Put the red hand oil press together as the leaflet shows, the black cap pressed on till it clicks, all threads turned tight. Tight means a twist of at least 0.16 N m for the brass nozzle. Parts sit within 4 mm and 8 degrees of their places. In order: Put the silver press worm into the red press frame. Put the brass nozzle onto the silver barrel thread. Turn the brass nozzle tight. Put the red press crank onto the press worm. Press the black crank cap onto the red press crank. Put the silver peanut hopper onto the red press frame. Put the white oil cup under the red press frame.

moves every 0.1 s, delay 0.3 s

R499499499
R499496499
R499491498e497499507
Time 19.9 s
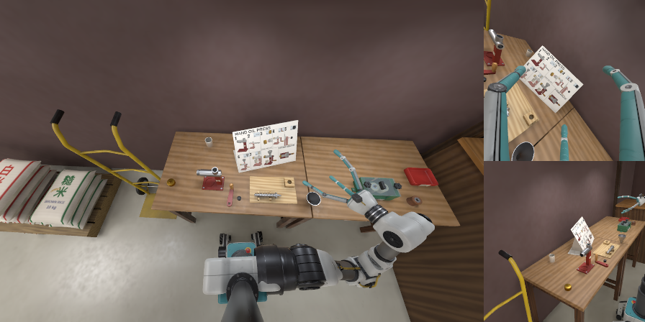C561 R593653324459534585587486547175t500404700i583548700m417548700e634711233

R498483498e496493511
R498475498e495486513
R498468498e497478512
R499464499e499472511
R499464499e499472509
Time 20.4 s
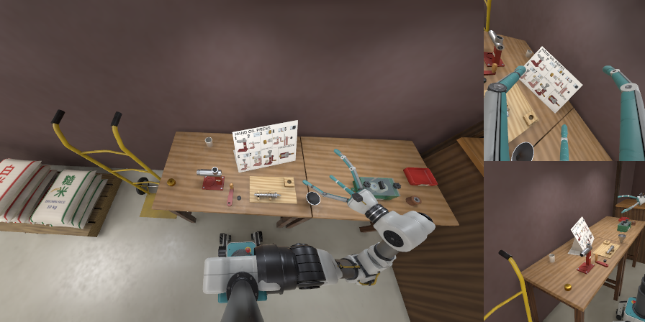C561 R593653325459534585587486547175t500404700i583548700m417548700e634711235

R499466500e498473507
R498467499e497474505
R498470499e496475503
R498470499e496476503
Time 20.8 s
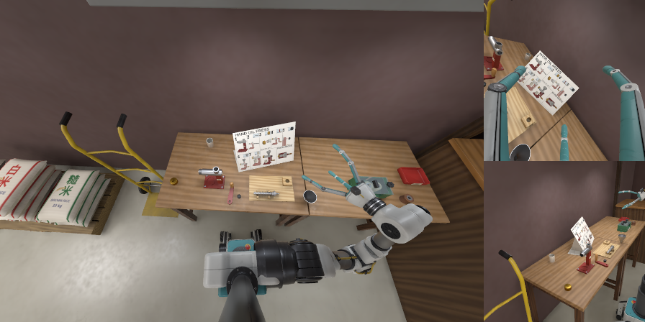C561 R592652330459534585587486547175t500404700i583548700m417548700e634712245

R499471500e496477503
R499471500e496477503
R499471500e496477504
R498472499e495478504
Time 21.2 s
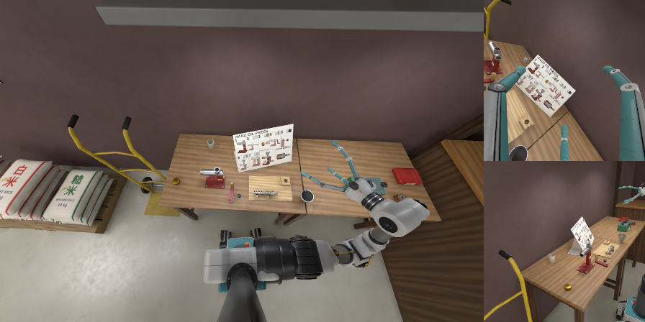C561 R592652334459534585587486547175t500404700i583548700m417548700e633711250

R498476499e492482503
R498484499e491489503
hold
hold
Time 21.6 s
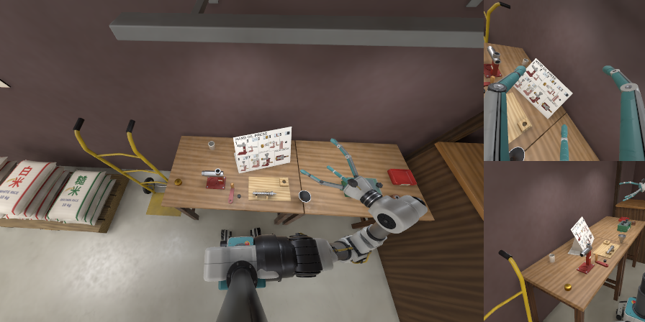C561 R592652336459534585587486547175t500404700i583548700m417548700e632711254

hold
hold
R493499504497500505500
R487501509493500512500
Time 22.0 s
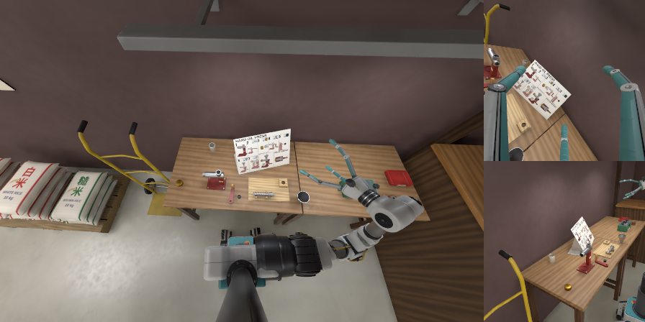C561 R592654337459534585587486547175t500404700i583548700m417548700e631715256

R479504516486499521500
R474508522481499529500
R469512527475500534500
R466515530471501536500t500503500i498499500m502499500
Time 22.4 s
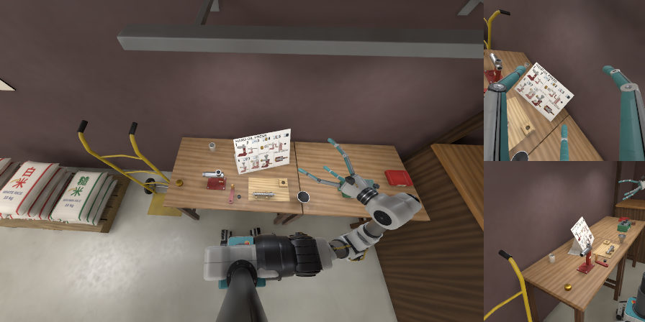C561 R590654339457534583588495548175t500404700i583548700m417548700e631714256

R463517531468502535500t500508500i493496500m507496500
R461519530466503533500t500512500i490494500m510494500
R458522529464504531500t500511500i490495500m510495500
R455524528462505529500t500511500i491495500m509495500
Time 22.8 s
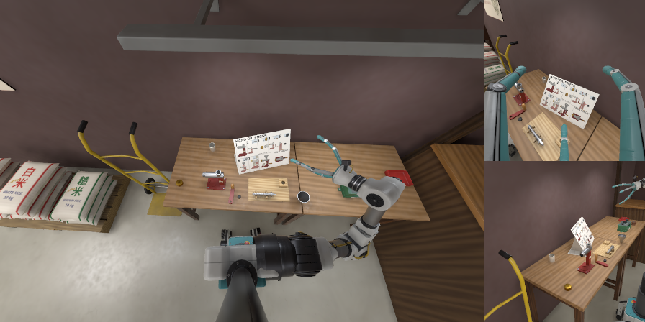C561 R580658346445538574583534545175t500405700i583548700m417548700e633711258

R452526526460507526500t500511500i491495500m509495500
R451529524459508523500t500511500i491494500m509494500
R451531520459510519500t500511500i491494500m509494500
R452533517460511516500t500511500i491494500m509494500
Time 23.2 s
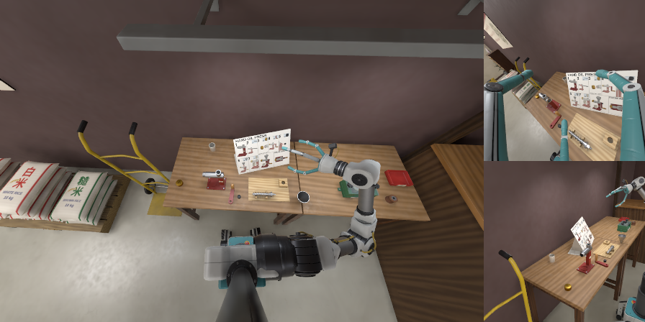C561 R564667356431544558561578514144t500422700i568540700m432540700e637704261

R456533513462512512500t500511500i490495500m510495500
R458533510464513509500t500511500i490495500m510495500e498483533
R459537507464515506500t500511500i490495500m510495500e489498539
R457542505463517504500t500511500i490494500m510494500
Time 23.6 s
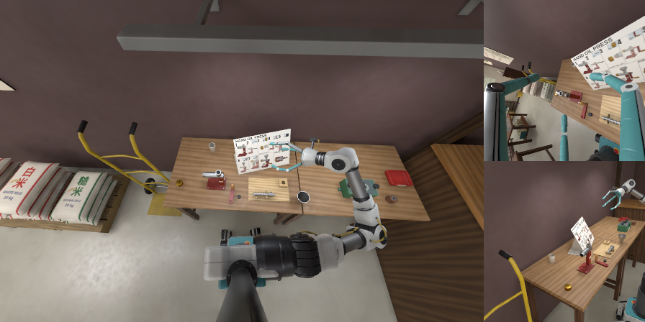C561 R549678362426552543542585469115t500437700i556532700m444532700e643690268

R457548502461520501500t500512500i490494500m510494500
R458554498461524498500t500512500i490494500m510494500
R463560494461527494500t500511500i490494500m510494500
R468564490463530492500t500505500i496497500m505497500
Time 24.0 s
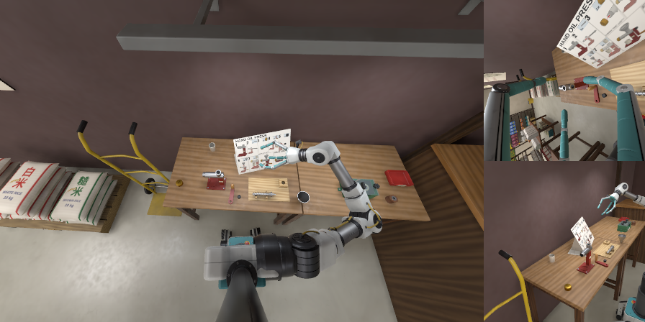C561 R537689363428561533530570435090t500450700i545526700m455526700e640687281

R476567486467533489500t500503500i495497500m505497500
R483569482471536487500t500506499i493496499m506496499
R492571478475539484500t500501500i498499500m502499500
R501572475480541483500t500499500
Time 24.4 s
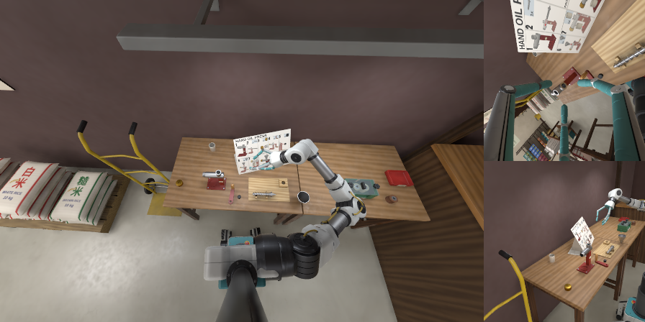C561 R525712361441578520505528404063t500464700i534519700m467519700e632691295

R511572471486543482500i502501500
R519569468491543483500
R527562465498543485500
R531554464503541487500
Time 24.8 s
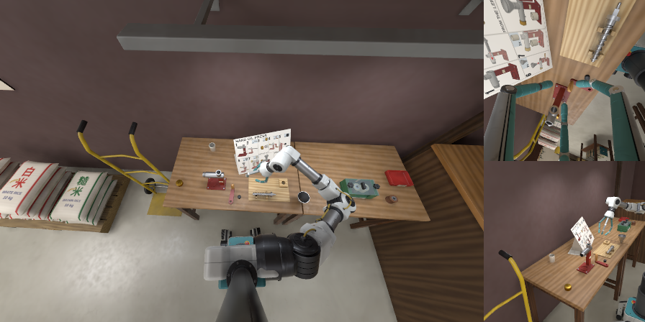C561 R525737354464592517465504406057t500465700i531517700m470518700e625696300

R531542465507536491500
R528530469510529495500
R521519475510522498500
R515511481508515499500
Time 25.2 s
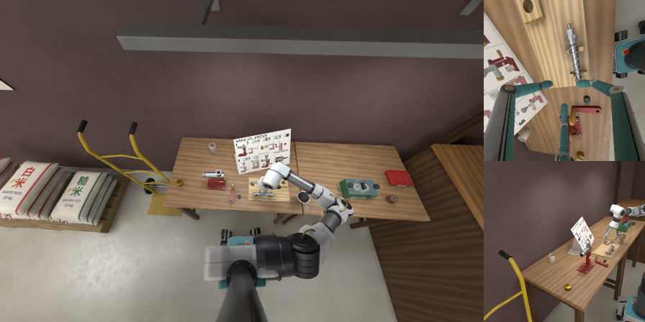C561 R535758344490596526427510432058t500465700i531518699m469518700e625703296

R507505488
R502502494502504500500
R500500498
hold
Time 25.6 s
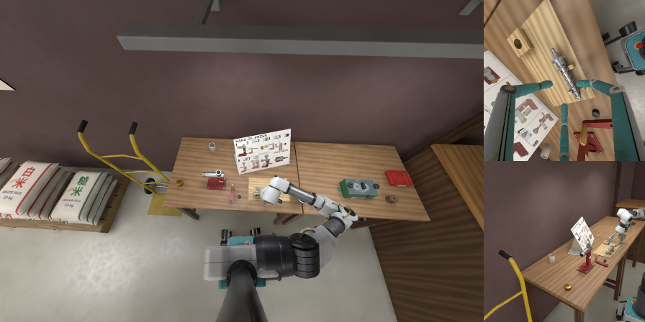C561 R543765337499593536414518452058t500465700i531518699m469518700e628705287

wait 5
R498498498
hold
hold
hold
R499506502
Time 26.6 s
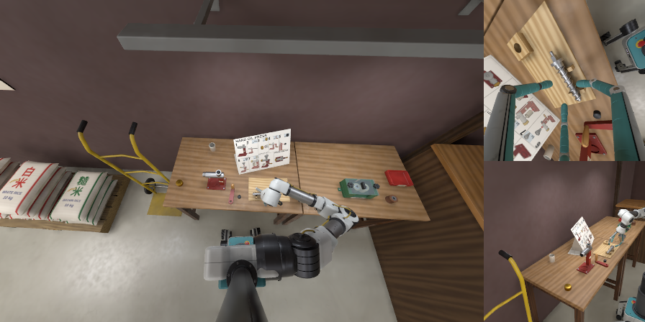C561 R544766336501593538412519456058t500465700i531518699m469518700e629706286

R499513505500500499500
R500522508
R500525510
R500526511
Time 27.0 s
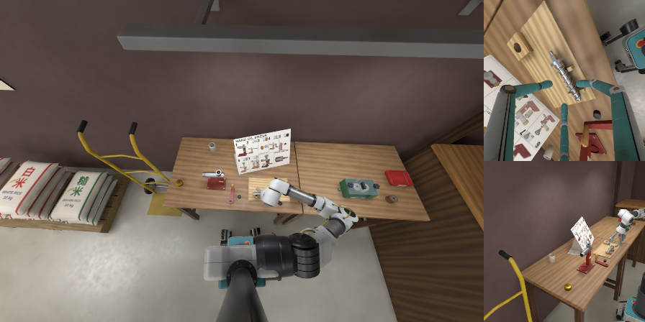C561 R544766336501593538412519456058t500465700i531518699m469518700e629706286

R500525510
R500521508
R500516505
R500509503
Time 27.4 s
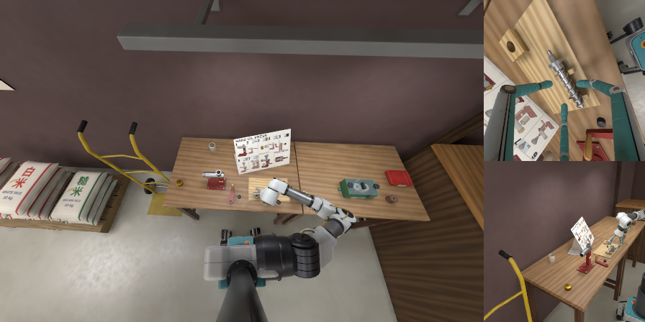C561 R544773339501593537412519456058t500465700i531518699m469518700e628708285

hold
hold
Rt500503500i498499500m503498500
Rt500505500i496498500m505497500
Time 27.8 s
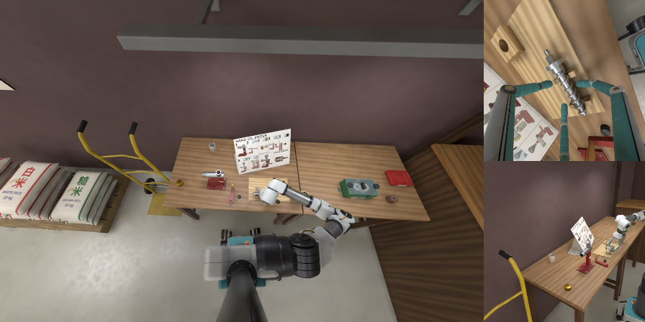C561 R544780342501593537412519456058t500465700i531518699m469518700e627710284

Rt500505500i496498500
Rt500505500i496498500m505497500
Rt500505500i496498500m505497500
Rt500505500i496498500m505497500
Rt500505500i501500500m505497500
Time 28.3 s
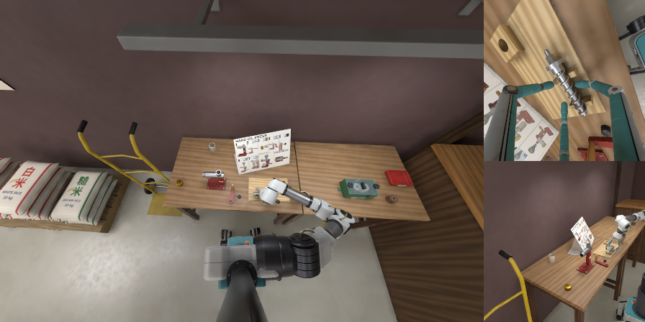C561 R544780342501593538412519456049t500469700i528516699m474515700e627710284

Rt500505500i501500500m505497500
Rt500505500m505497500
Rt500505500m505497500
Rt500505500m505497500
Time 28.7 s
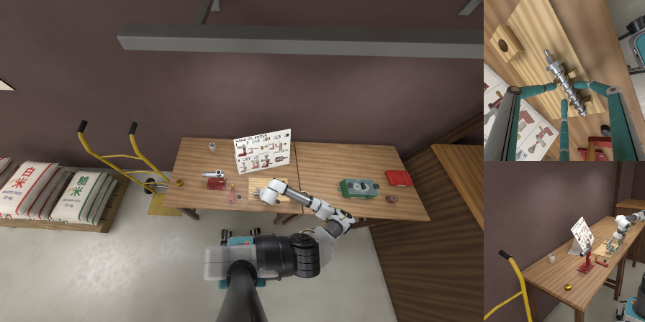C561 R544780342501593538412519456039t500476700i526515700m480512700e627710284

Rt500505500m505497500
Rt500505500m505497500
Rt500505500m505497500
Rt500505500m505497500
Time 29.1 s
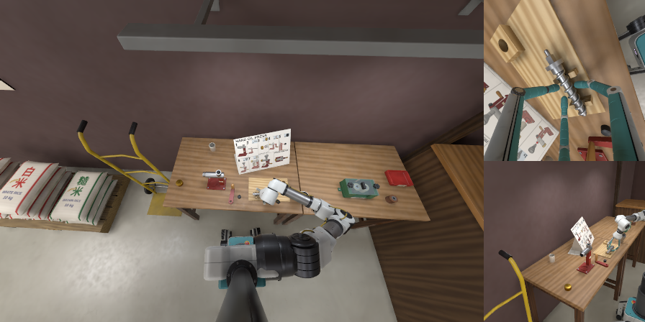C561 R544780342501593538412519456030t500483700i527515700m486508700e627710284

Rt500505500m506497500
Rt500505500m506497500
Rt500506500m502500499
Rt500506500
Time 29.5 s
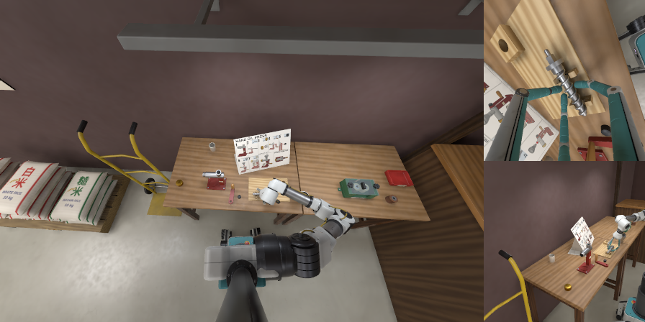C561 R544780342501593538412519456022t500489700i527515700m491504700e627710284

Rt500508496i488494497m512494494
Rt500515492i478487493m523487489
Rt500521489i470483489m529483484
Rt500513495i479488494m520488491
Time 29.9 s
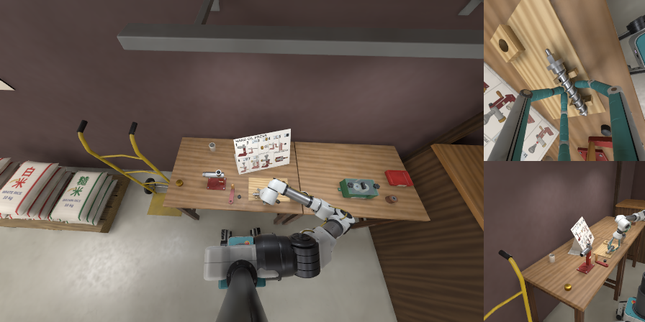C561 R544780342501593538412519456018t500494700i528516700m494503700e627710284

Rt500513495
hold
hold
R499490499
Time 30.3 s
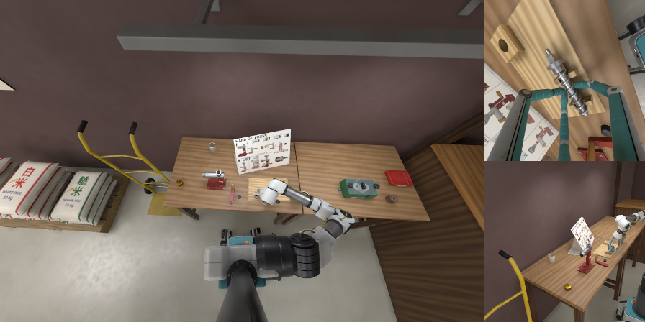C561 R544780342501593538412519456013t500496698i526515699m496502699e627710284

R498480500
R496465503t500514494i478488493m521488489
R493454509t500512495i484491495m519489491
R485447521501500500500t500512496
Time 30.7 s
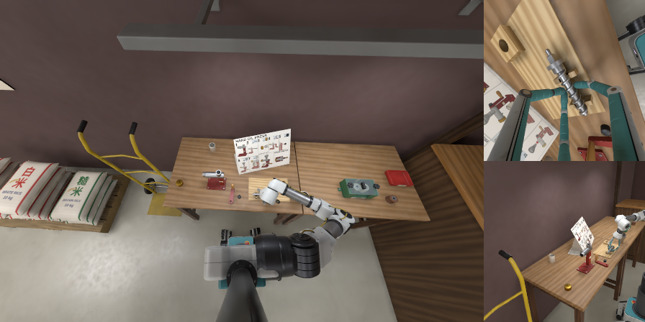C561 R544780342501593537412519456013t500495698i526515699m496502699e627710284

R478445532t500496502i511507506m497497501
R480459527501500500500t500500502i505503505m499496500
R487477516m499496500
Ri497498501
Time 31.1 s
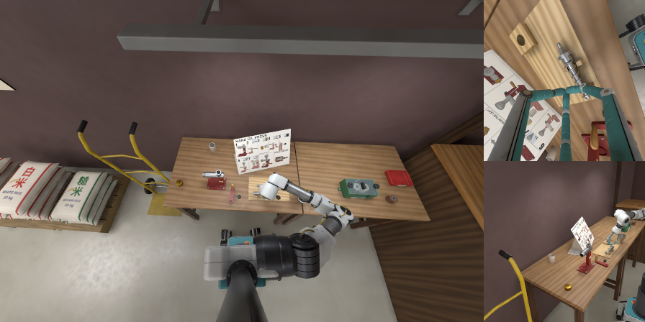C561 R542765346501592538412519456000t500497698i509505694m499505699e625708289

Ri496498500
Ri496498500m502497499
R499499499t500498499i494496500m498500499
R501502494t500492499i500499500m493502499
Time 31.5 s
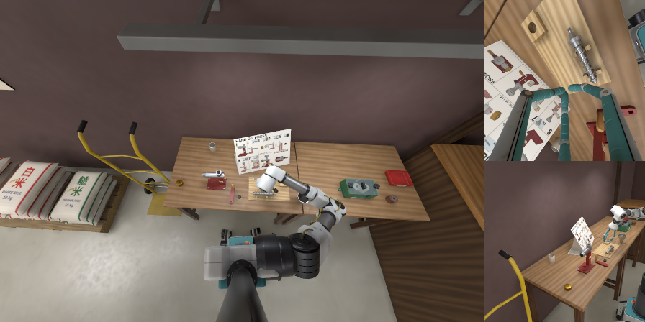C561 R538757352501592538412519456005t500495700i513508700m496504700e620708297

R503506487501500500500t500487499i506503500m489505499
R507512478502500500500t500484500i512507500m486508500
R510516471503501500500t500483500i515509500m485509500
R511518469504501500500t500483500i515509500m485509500
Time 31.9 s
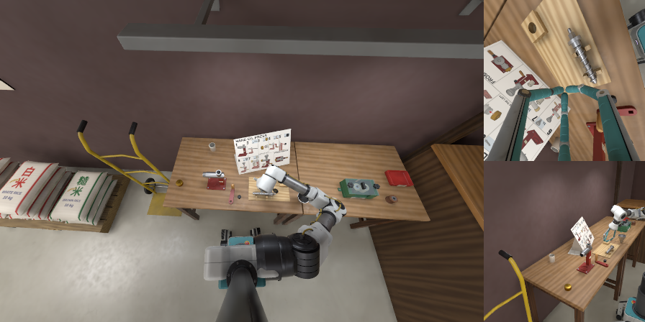C561 R538757352501592539412519456004t500492699i509505699m493504700e620708297

R510517470t500489500
R508514475503500500500
R506510481
R503506488
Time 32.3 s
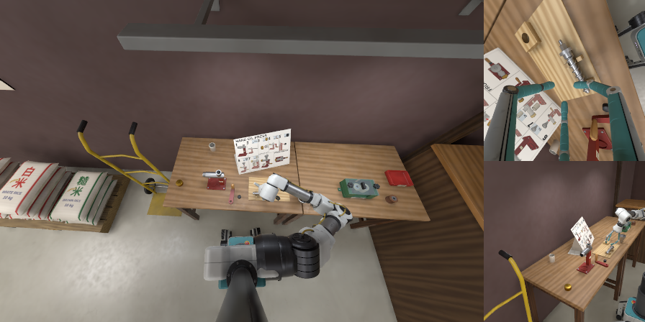C561 R541762344501591541412521457046t500470699i525514699m475515699e625708290

hold
hold
hold
hold
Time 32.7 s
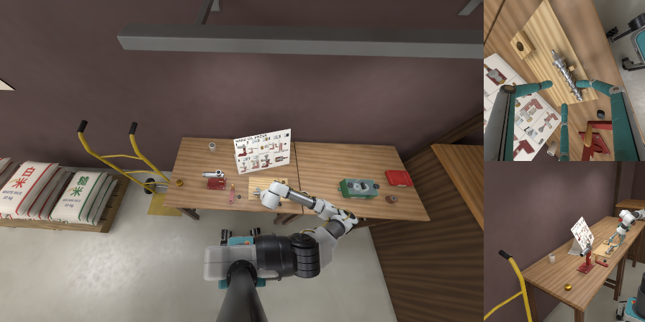C561 R544766338501590544412522458057t500465699i530517699m470518699e628708284

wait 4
R500509503
R500519507501500499500
R501529512
R500533513
R500530512
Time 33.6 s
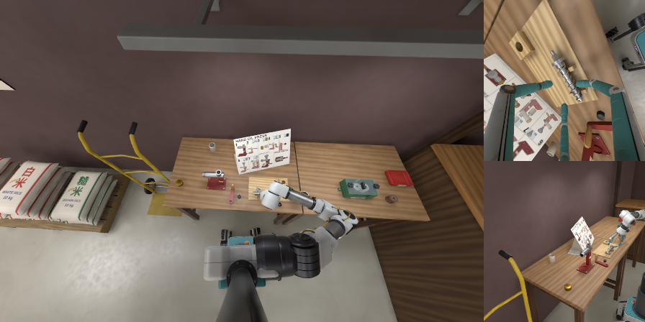C561 R544768338501590543412522458057t500465699i530517699m470518699e629708283

R500523509e500501497
R500514505
R500506502
hold
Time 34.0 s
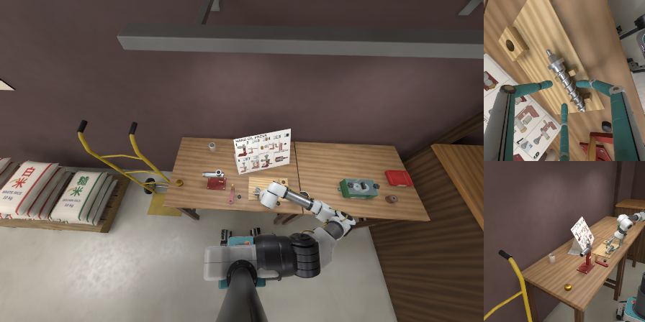C561 R544777342502590544412522458057t500465699i530517699m470518699e627711282

Rt500502500i498499500m502498500
Rt500505500i496498500m504497500
Ri496498500
Rt500505500i496498500m504498500
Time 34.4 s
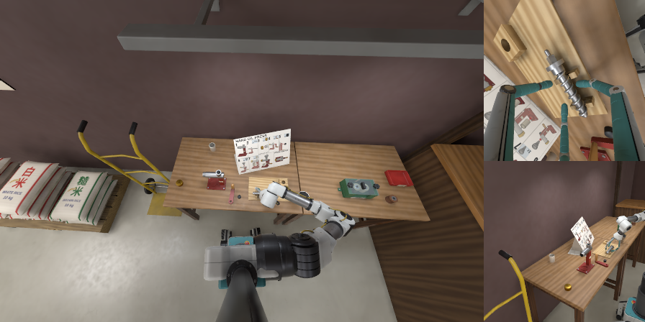C561 R545781343502590544412523458057t500465699i530517699m470518699e627711282

Rt500505500i496497500m504498500
Ri499500500m504498500
Rt500504500i500500499m504498500
Rt500504500m504498500
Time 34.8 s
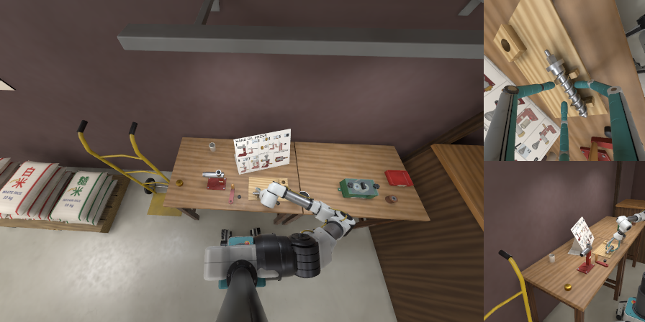C561 R545781343502590544412523458048t500470699i527516700m474515699e627711282

Rt500504500m504498500
Rt500504500i501500500m504498500
Rt500504500m504498500
Rt500504500m504498500
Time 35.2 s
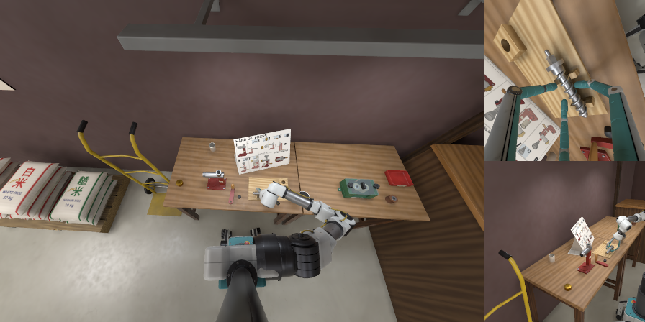C561 R545781343502590544412523458040t500476699i527516699m479512699e627711282

Rt500504500m504498500
Rt500504500m504497500
Rt500504500m504497500
Rt500504500m504497500
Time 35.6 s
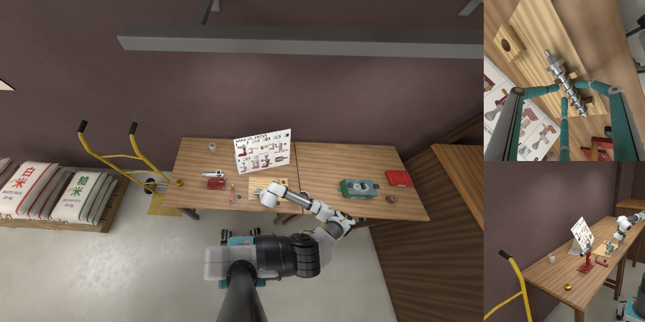C561 R545781343502590544412523458032t500482699i528516699m485509699e627711282

Rt500504500m504498500
Rt500504500m504498500
Rt500504500m504498500
Rt500504500m504498500
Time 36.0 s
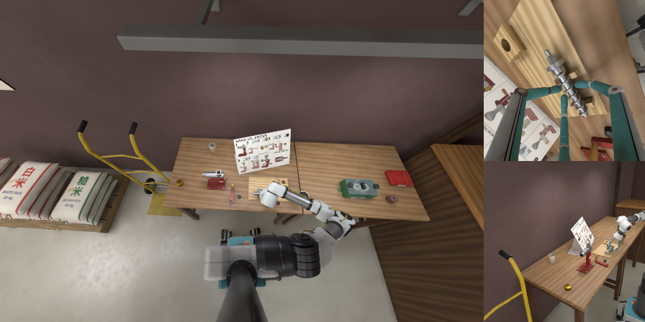C561 R545781343502590544412523458025t500487699i528516699m490506699e627711282

Rt500505500m500501500
Rt500505500m499501500
Rt500502500m501500500
Rt500506497i491495498m510494496
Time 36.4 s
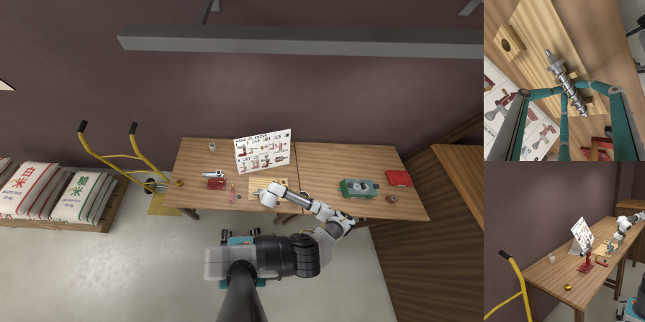C561 R545781343502590544412523458020t500492699i528516699m493504700e627711282

Rt500509496i486492497m514492494
hold
Rt500510496i485491496m514492494
Rt500512495i482490495m517490492
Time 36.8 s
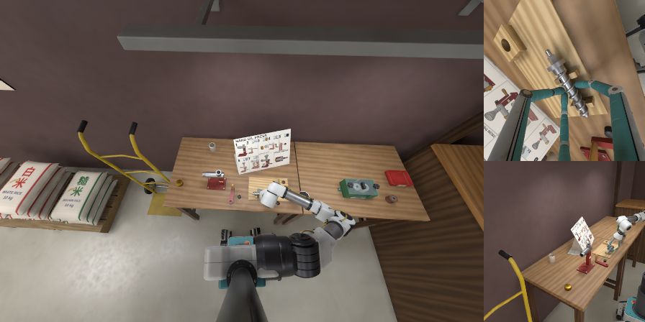C561 R545781343502590544412523458017t500495699i528516699m494503699e627711282

Rt500513494i481489494m518489491
hold
hold
Rt500510496i482490495m515491493
Rt500499498i486492497m503498497
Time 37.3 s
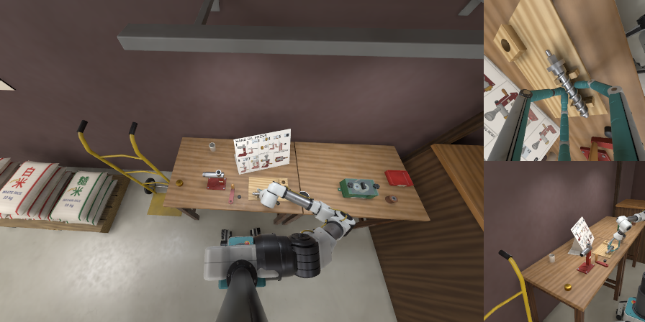C561 R545781343502590544412523458014t500496698i527515699m496503698e627711281

R499499498t500487501i490494500m490505501
Rt500484501i492496500m486509501
Rt500485502i492496500m486510502
Ri492496499m492506501
Rt500499500i492495499m498501500
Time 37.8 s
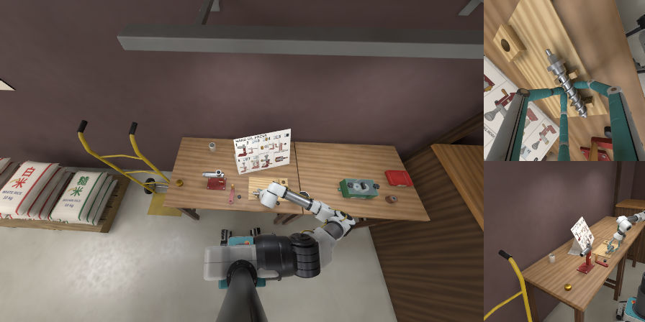C561 R545781343502590544412523458016t500493698i526515699m495502698e627711281

Ri492495499
R499499499t500502500i492495498m501499500
Rt500501500i493496498m502499500
R499499498t500505499i490494497m507496498
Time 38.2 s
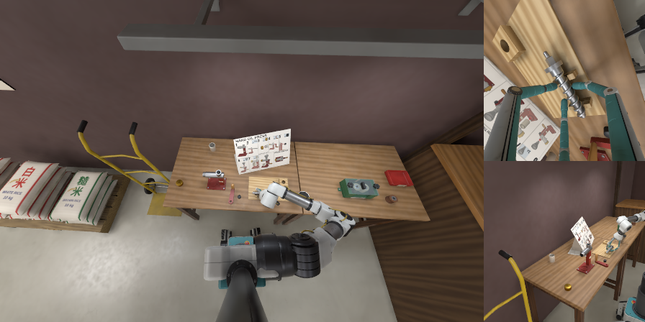C561 R545781343502590544412522458035t500476700i522513700m480512700e627711281

Rt500506498i489494496m509496497
R499499497t500510497i485491494m513494496
Rt500513495i478487491m516494494
Rt500512496i477485491m515496495
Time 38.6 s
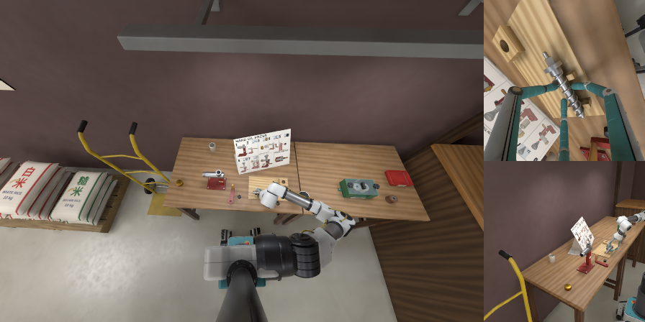C561 R545781343502590544412523458032t500478699i520512701m481510699e627711281

Ri476484490m512500497
Rt500512497i473481489m513500497
Rt500514496i471479487m516500496
Rt500516495i469478485m519499494
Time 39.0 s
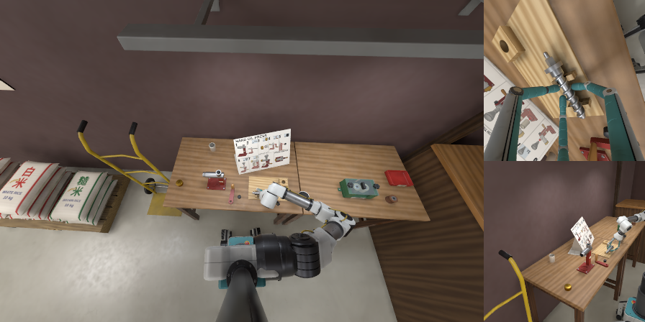C561 R545781343502590544412523458023t500483697i520512700m487503696e627711281

R499499499i472479487m519499494
R499497499m519500494
R499490499i471478486m519502494
R499481499t501506498i479483491m510508498
R497466502t501506498i475481489m511507498
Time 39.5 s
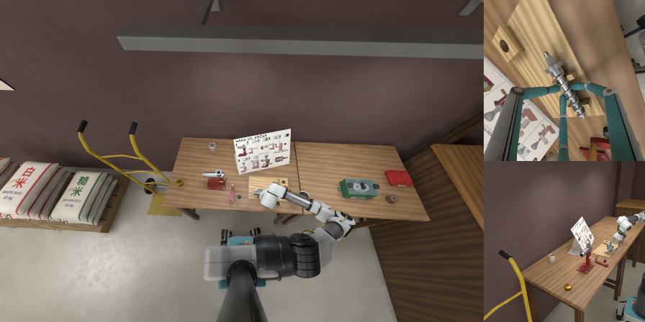C561 R545781343502590544412523458021t500485697i520512700m489503697e627711281

R494455506t500509497i469484488m514493494
R486445519t500512495i465484486m516490492
R477442531t500511496e481497541
R469441540m514497494
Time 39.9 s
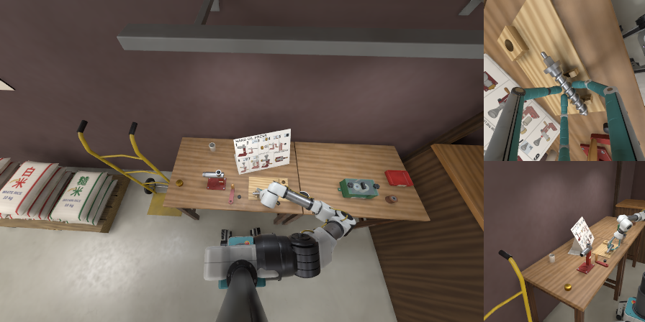C561 R545777343502590544412522458020t500488696i525510701m492505696e627710282

R464442543500500501500i472477487m514501496
R460444543i474475488e464480562
R456447542e466461567
R448455539500500500500i473475487m515503495e460451570
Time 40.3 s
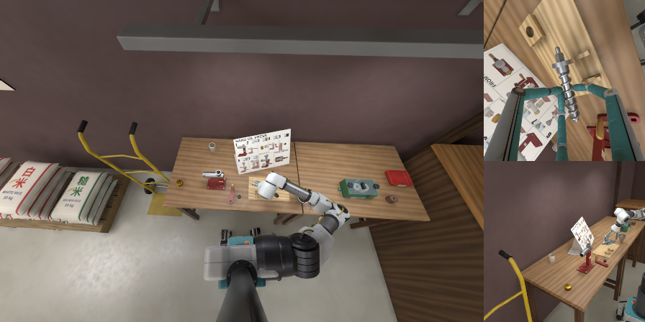C561 R539759351502590544412522458016t500490695i519516700m494496694e621709294

R441465532498500500500e456448565
R439485516497500500500e453463551
R443503500496500500500e455483534
R454518486496500499500
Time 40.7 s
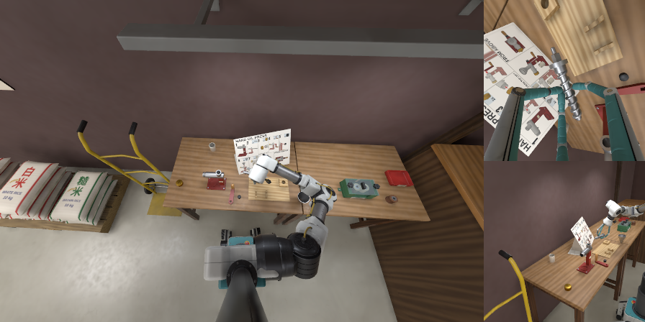C561 R527744364501590544412521458016t500489695i521514700m494497694e608701315

R467522480
R479520481498500500500
R487515484498500500500i469478486m514503496
R493508490
